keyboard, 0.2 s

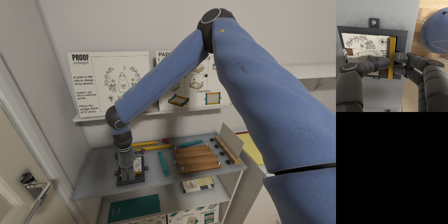R -191 600 455, -1 100 5, 19 5 -98, 4, tips 0 -15 160, 15 12 160, -15 12 161. Base. Head -16 28. Camera 641, 0 47 88, 100 0 0

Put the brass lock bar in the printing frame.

> d1 f2 w2 x4
